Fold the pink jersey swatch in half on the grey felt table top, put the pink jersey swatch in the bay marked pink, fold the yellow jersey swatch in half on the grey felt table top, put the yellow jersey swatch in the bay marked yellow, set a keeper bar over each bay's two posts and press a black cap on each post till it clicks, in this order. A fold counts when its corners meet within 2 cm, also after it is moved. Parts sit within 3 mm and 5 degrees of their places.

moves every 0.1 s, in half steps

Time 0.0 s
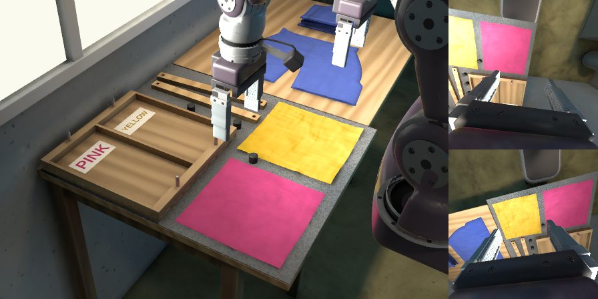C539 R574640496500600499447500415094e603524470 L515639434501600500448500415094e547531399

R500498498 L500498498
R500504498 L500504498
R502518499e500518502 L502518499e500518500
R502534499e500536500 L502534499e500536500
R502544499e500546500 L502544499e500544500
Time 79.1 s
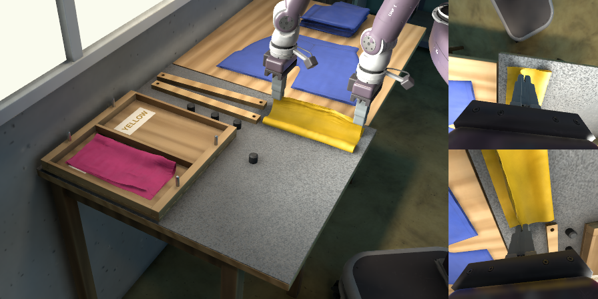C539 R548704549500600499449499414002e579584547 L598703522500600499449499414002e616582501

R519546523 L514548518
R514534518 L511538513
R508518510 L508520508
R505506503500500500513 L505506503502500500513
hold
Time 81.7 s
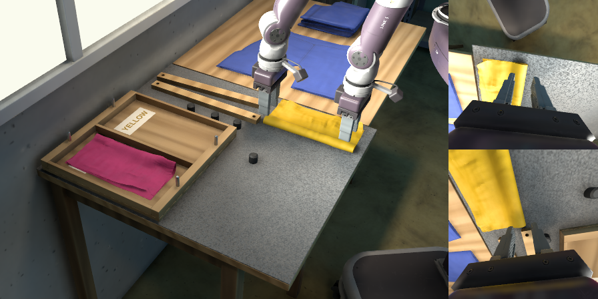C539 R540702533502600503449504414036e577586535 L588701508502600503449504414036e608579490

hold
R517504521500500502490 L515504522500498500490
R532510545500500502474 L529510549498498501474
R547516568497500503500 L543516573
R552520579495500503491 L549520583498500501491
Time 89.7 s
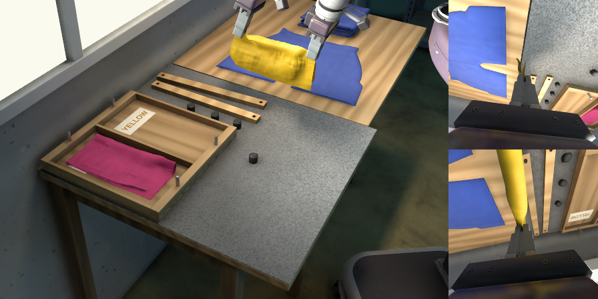C539 R519672576472596504455490411004e587570560 L566671550487597519450510414003e613575498

hold
L503498497
hold
hold
hold
hold
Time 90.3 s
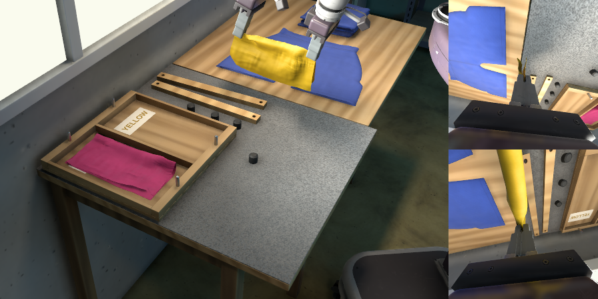C539 R519672576472596504455490411004e587570560 L566671550487597519450510414003e613575498

hold
B503502500
B511507500
B522515500
B533522500
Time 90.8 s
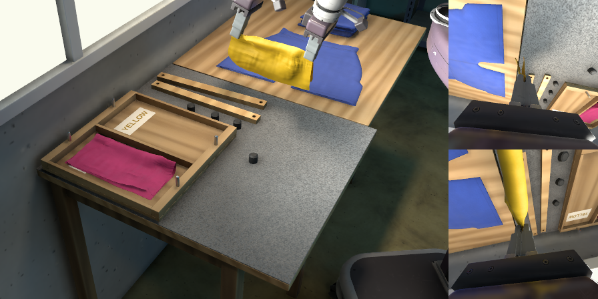C539 R516671574472596503455490411004e582570556 L563671548487597518450509414003e608575494

B542528500
B548532500
B552534500
L502498500 B554535500
B553535500
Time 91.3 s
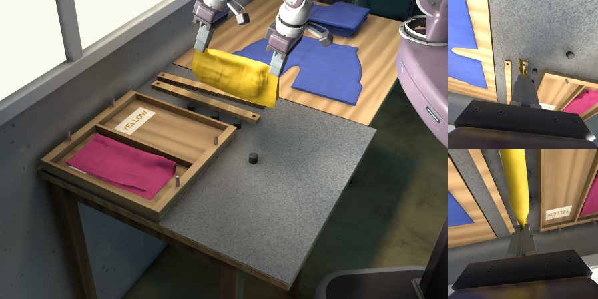C539 R491672553473596504455490411004e559570537 L538671527487597519450510414003e585575475

B549533500
B544529500
B536524500
B526518500
B515510500
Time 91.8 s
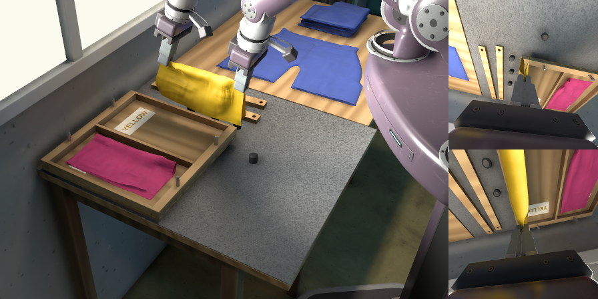C539 R471672537473596504455491411004e539570521 L518671511487597519450510414003e565574459

hold
hold
hold
hold
hold
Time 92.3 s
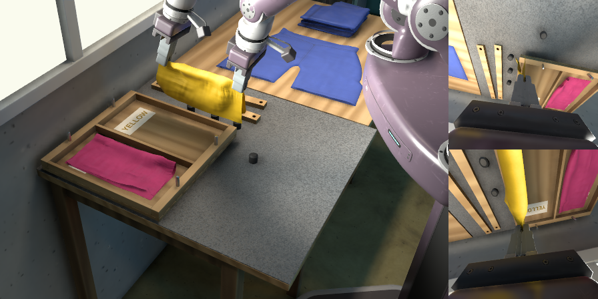C539 R471671537472596503455490411004e538570520 L518671511487597519450510414003e564575458

hold
hold
hold
hold
hold
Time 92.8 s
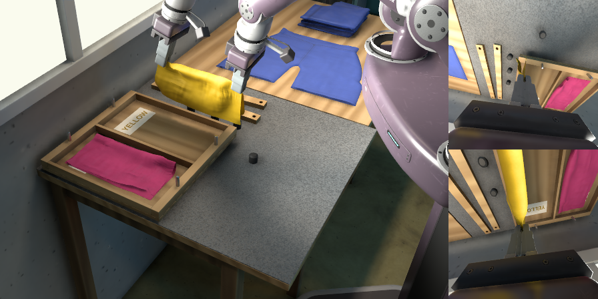C539 R471672536472596503455490411004e538570520 L518671510487597519450510414003e564575458

hold
hold
hold
hold
hold
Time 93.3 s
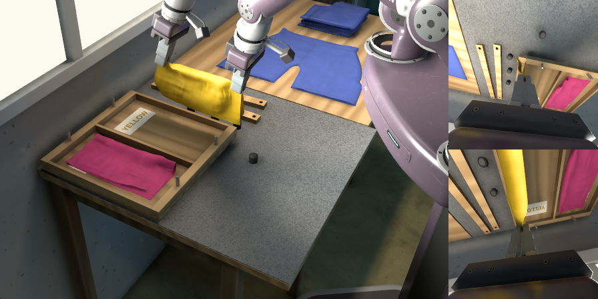C539 R470672536472596504455490411004e538570520 L518671510487597519450510414003e564575458

hold
hold
hold
hold
hold
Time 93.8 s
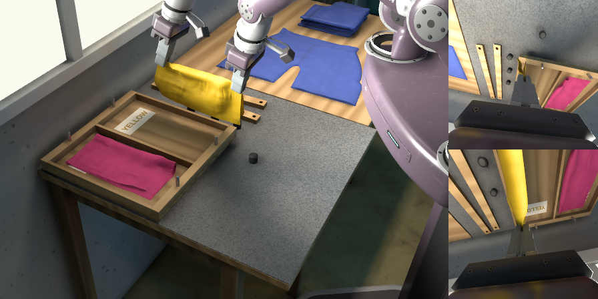C539 R470672536472596504455490411004e538570520 L518671510487597519450510414003e564575458

hold
R488500522501500504500 L491502520503500503500
R474506547502498509500 L477506548507500504500
R461510571501498513500 L465510572509500506500
R456514584502498517500 L459514580511500507500
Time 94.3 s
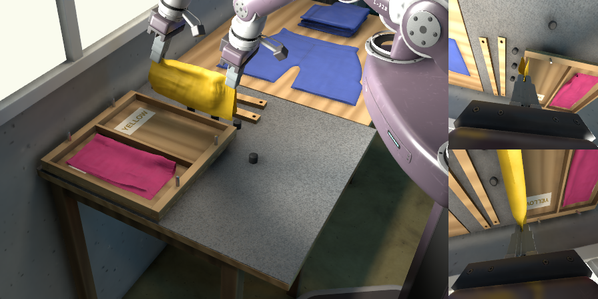C539 R465673545468595504456488411004e536575525 L513673519485596522450512414003e562582462

R464528569502498515500 L467528566511502507500
R475540543503500511500 L477542542507502506500
R483546508 L483548508505500503500
R485544480 L486546482
R479536460 L481538460
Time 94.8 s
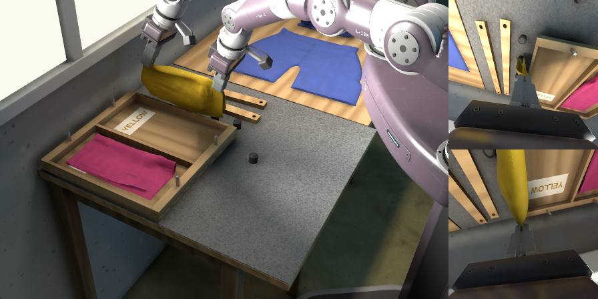C539 R458684554461592504457486411004e532588530 L506683527482595527449514415003e559598465

R476528448 L476528448
R472524447 L473524446
R472526447 L474528448
R476532450 L476534450
R477538453 L477538453
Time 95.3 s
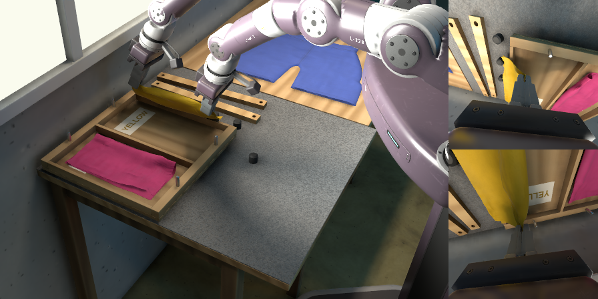C539 R451693540461592505457487411004e527597523 L499692514482594528449515415003e553600459

R478538455 L478540455
R478536457 L480538458
R481534462 L483534461500500502500
R483530463 L483530463
R486528467 L486528467
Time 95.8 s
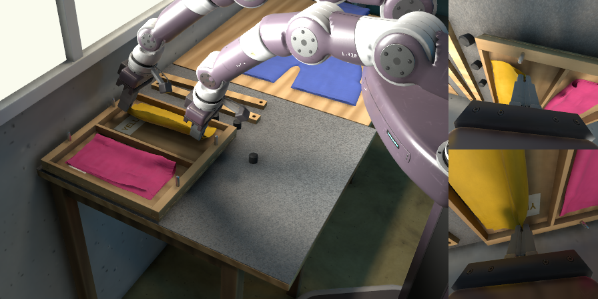C539 R445703530461592505457487411004e524609517 L493702504481594527449514415003e549606454

R485524469 L488526468
R489520472 L489522472
R491514477 L489514477
R495506486 L496508484
hold
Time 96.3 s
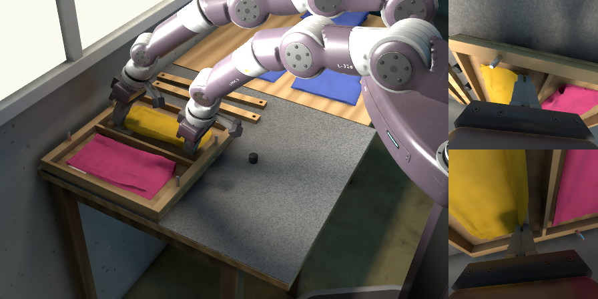C539 R441708524461592505457487411004e523618513 L490708497481594527449514415003e546610451

hold
hold
hold
hold
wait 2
R504496499
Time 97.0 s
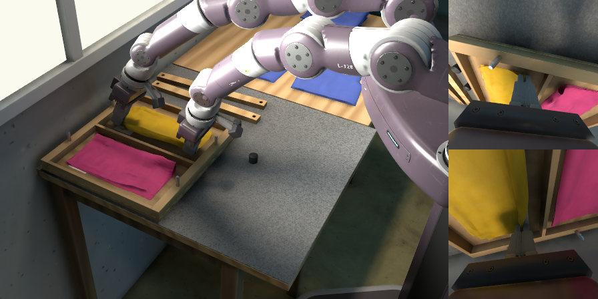C539 R441708524461592505457486411004e523618513 L490708497481594527449514415003e546610451

hold
hold
hold
R501496496500500500520 L502496500500500500521
R500496494
R500496492 L504498501
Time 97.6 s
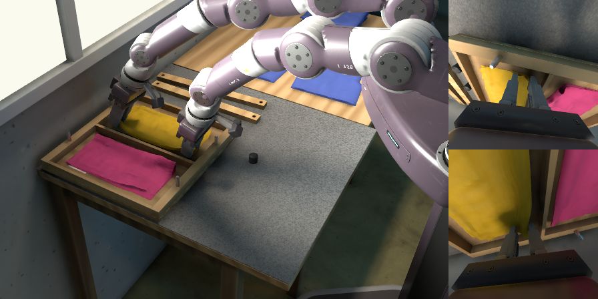C539 R441708523461592505457486411024e523618513 L490708498481594527449514415024e546610451

hold
R503496495
L502496499
hold
hold
hold
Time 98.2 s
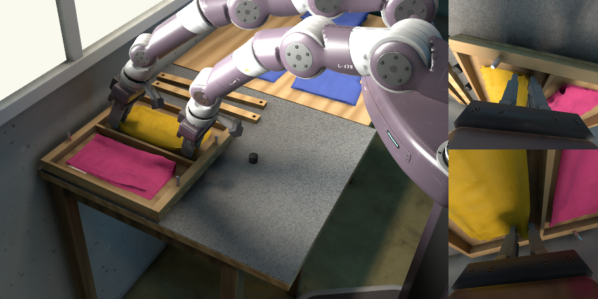C539 R441708523461592505457486411024e523618512 L490708498481594527449514415024e546610451

R504474501 L503474497
R507452504500498502500 L501450494
R515434500 L502434492
R530432495500500500503 L509432490498500500510
R559448503500502492500 L531442475495502497500
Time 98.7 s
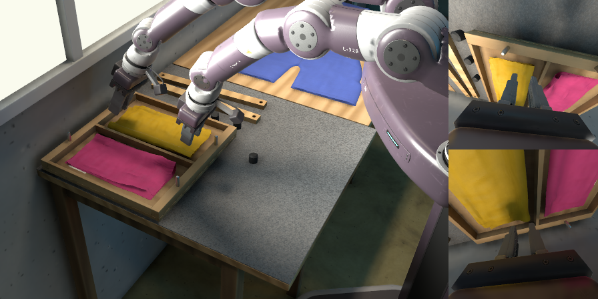C539 R444697523460592504458486410027e524603513 L490696497481594527449514415034e547599450

R589470517498502485500 L557458457491504494509
R605488525497500481500 L572474446489504493500
R610496528499500481505 L576482443489504493510
R610500530499502481500 L577486441489506493500
R610500530497502481503 L577486439487506493510
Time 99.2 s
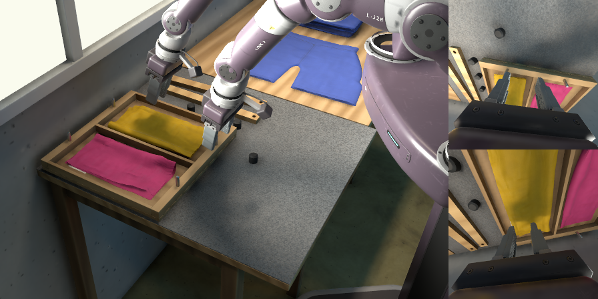C539 R469693530473596503455491411032e531585518 L508689484487597520446510416053e553580446

R610500528497502479500 L577486439488504491500
R610500528497502479500 L577484441488504491510
R610500530499502481500 L577484441487504493500
R610500530499502481505 L577486441487504493510
R610502530497500481500 L577486439487504493500
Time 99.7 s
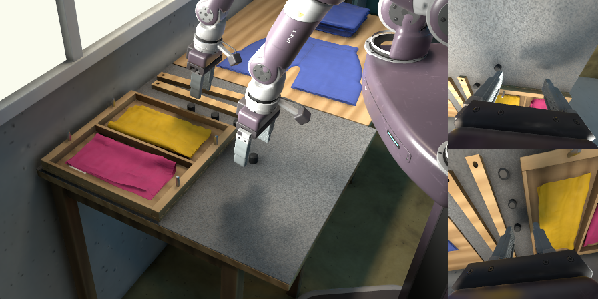C539 R497693538489599501453496412040e539576525 L527685469493599510444505417083e561568442

R607506527497500481500 L576486439487504493508
R589524523500502485500 L572486444489504493500
R568542517500502492500 L565486448489504493503
R546546512 L550490459491504494500
R529536507 L534494474495502495500
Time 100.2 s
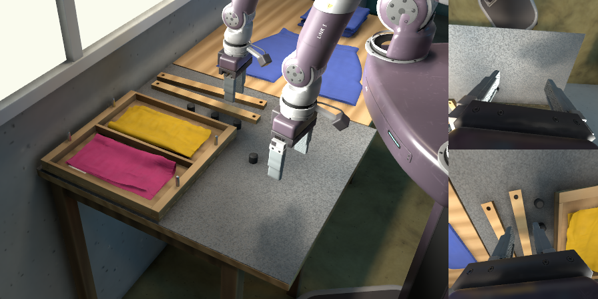C539 R518700544499600500452499412040e543578532 L544681455499600502441501419094e568560438

R514518502 L519498484497500497500
L508498494
R502498499
hold
hold
hold
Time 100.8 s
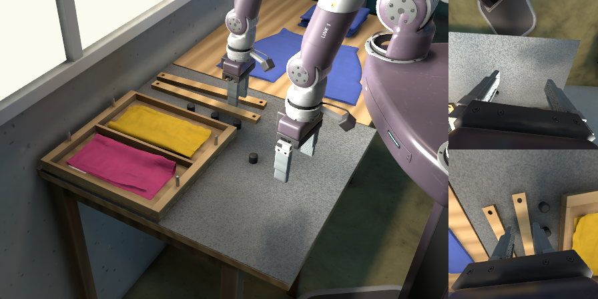C539 R519703544499600500452500412040e542580533 L547681454500600500441500419094e569559438

hold
R500498498
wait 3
R501514496
R499532496500500498500
R499538496
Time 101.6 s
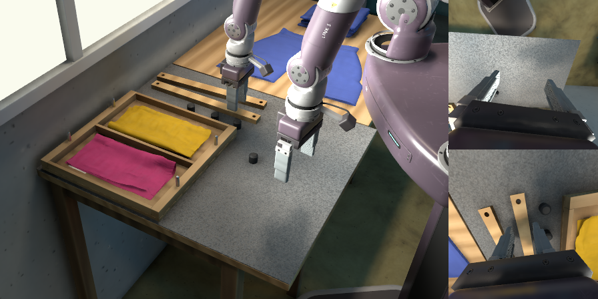C539 R519708544501600500452500412040e541583533 L547681454500600500441500419094e569559438

R499534498
R500528498
R502522499
R502510499
hold
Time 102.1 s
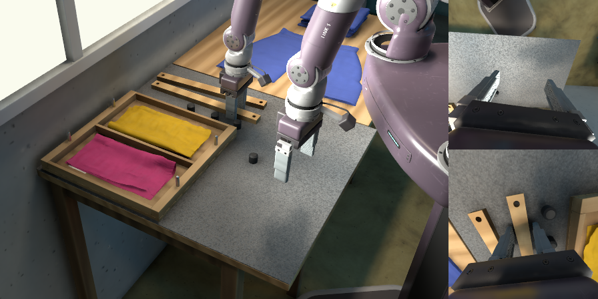C539 R519714544500600500452500412040e539589534 L547681454500600500441500419094e569559438

R502498499
R502498499500502500460
hold
hold
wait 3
R502472499
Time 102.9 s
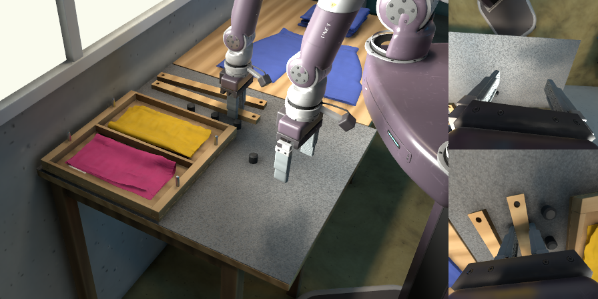C539 R519714544501600500451500413027e539590534 L547681454500600500441500419094e569559438

R500446498
R498420493 L503498497
R494412484
R476432457
R456464431500498500500
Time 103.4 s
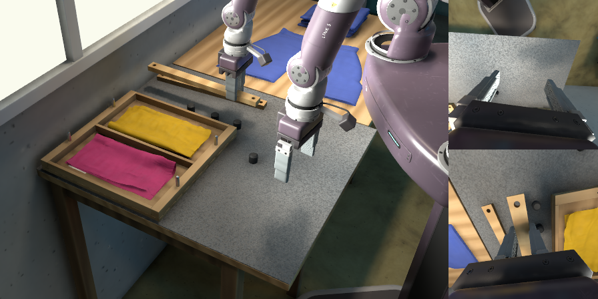C539 R516697540501600500451500413027e542575528 L547681454500600500441500419094e569559438

R443488415
R440498412
R445500416499500504500
R450500423
R464500439
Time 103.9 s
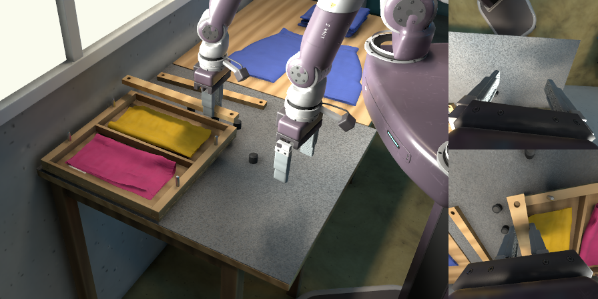C539 R502696519500600501452501412027e535576513 L547681454500600500441500419094e569559438

R474500458
R487498478
hold
hold
hold
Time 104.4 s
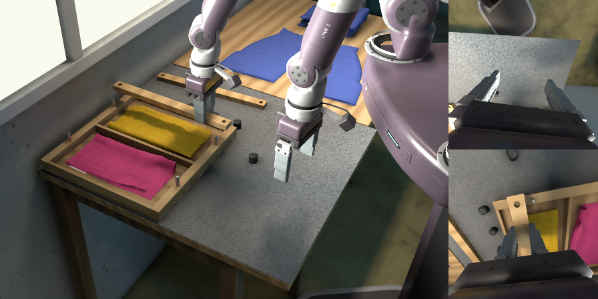C539 R498696513500600500452500412027e534578509 L547681454500600500441500419094e569559438

B502503500
B509511500
B518523499
B526535499
B532543499
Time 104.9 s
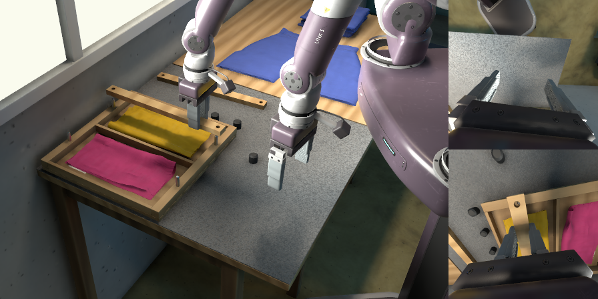C539 R493696505500600500452499412027e528577500 L542681445500600500441500419094e563559428

R498498493 B535547499
B535547499
B532542499
B527534499
B519525500
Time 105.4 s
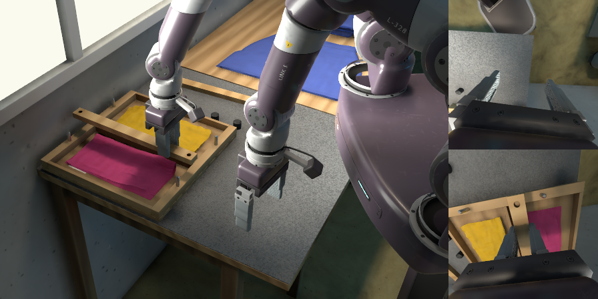C539 R478696479500600500452500413027e514577476 L526681420500600500441501420094e548559404

B510513500
hold
hold
hold
hold
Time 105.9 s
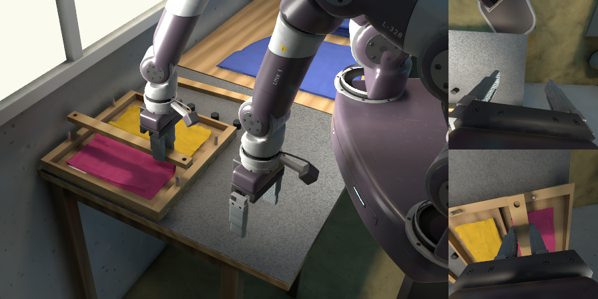C539 R477696477500600500452500413027e512577473 L524681417500600500440500420094e546559401

hold
hold
hold
hold
R494498482
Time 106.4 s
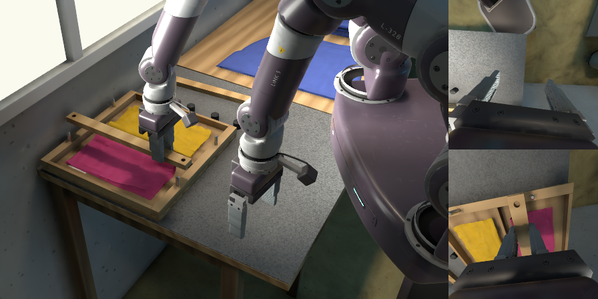C539 R476696476500600500452500413027e511578473 L524681417500600500441500420094e546559401

R485498463
R485500463500498500500
R489504472
R495510486
R499516496
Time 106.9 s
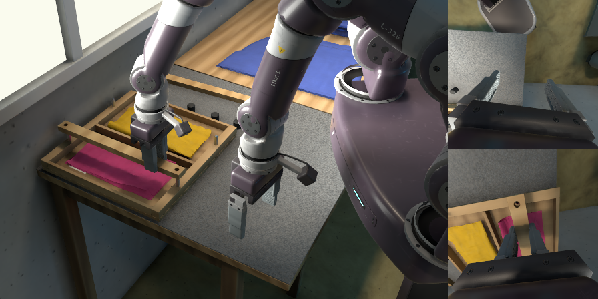C539 R473698470500600500452500412027e510580468 L524681417500600500441500420094e546559401

R502522499
R502528499501500502500
R502530499
R502528499
R502516499
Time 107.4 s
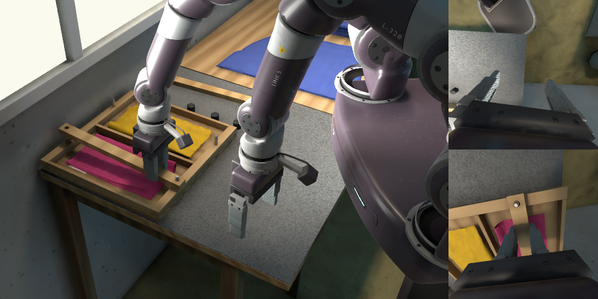C539 R473705470499600501452500412027e508585468 L524681417500600500440500420094e546559401

hold
hold
hold
R500500498
R500496498
R500492498
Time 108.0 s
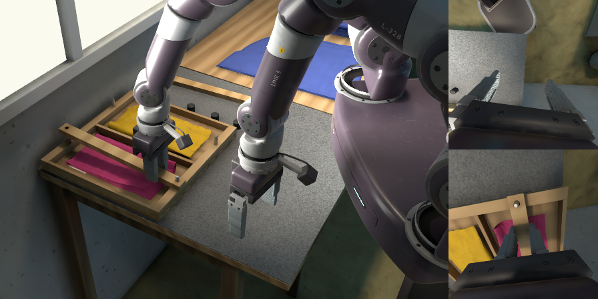C539 R473705470499600501452500412027e508586468 L524681417500600500441500420094e546559401

R500488498
hold
R502494499500502500500
R502498499
R502502499
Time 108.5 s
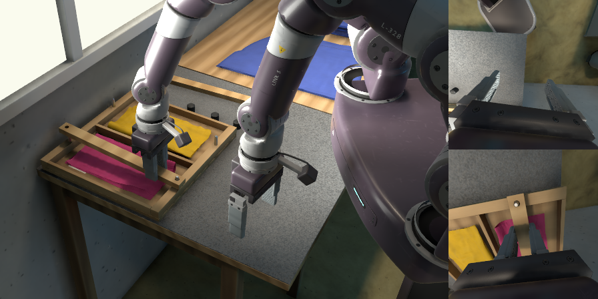C539 R473704470500600500452500412027e508585468 L524681417500600500441500420094e546559401

R502508499
R502510499
R502506499
hold
hold
hold
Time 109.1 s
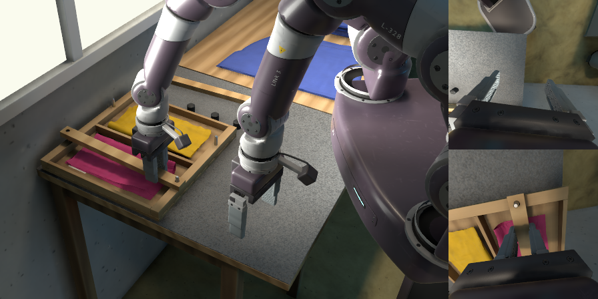C539 R473705470501600500451500413027e507586469 L524681417500600500441500420094e546559401

R500502498500500500500
R500502498499500498500
R500500498499500498500
R500500500499500498500
hold
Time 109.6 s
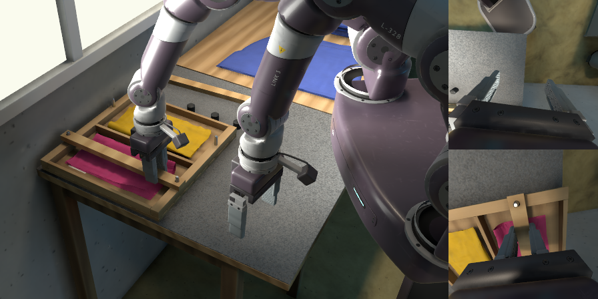C539 R473706470504600498451500413027e507588469 L524681417500600500441500420094e546559401

hold
hold
R502498499500500500510
R502496499500500500503
R502490499500500500513
R502482499
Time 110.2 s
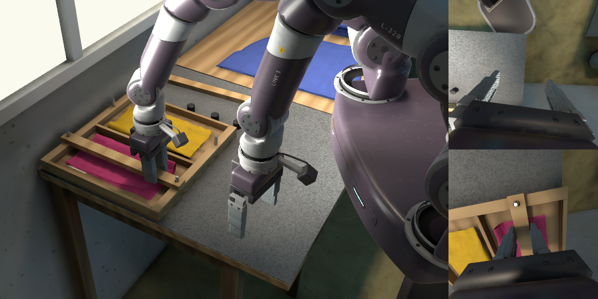C539 R473705470504600498451500413041e507587469 L524681417500600500441500420094e546559401

R504462501
R507438506
R520438528
R538460561502498500500
R552484586
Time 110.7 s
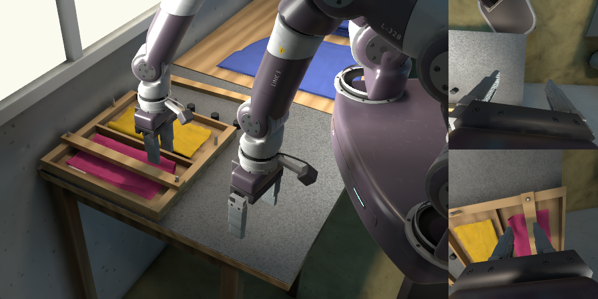C539 R477694476504600498452500412041e512577473 L524681417500600500440500420094e546559401

R556494595500498502500
R558498595500496500500
R558498595502496500500
R559500593
R559500593504498501500
